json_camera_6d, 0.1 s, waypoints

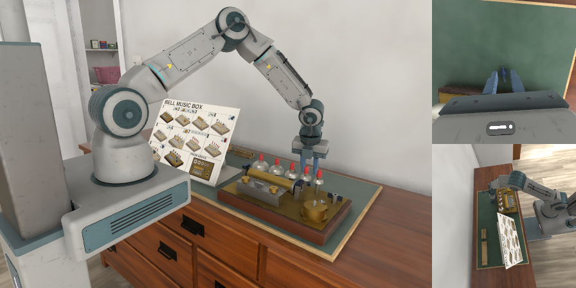R 330 90 954, 15 84 52, 85 16 -50, 28. Base. Camera 462, 0 -95 -31
{"arm": {"position": [0.330, 0.090, 0.954], "rotation": [0.508, -0.520, 0.687, 0.849, 0.164, -0.503], "gripper": 0.028}, "base": [0.000, 0.000, 0.000]}

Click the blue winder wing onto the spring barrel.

{"arm": {"position": [0.330, 0.090, 0.954], "rotation": [0.507, -0.521, 0.687, 0.849, 0.164, -0.503], "gripper": 0.028}, "base": [0.000, 0.000, 0.000]}
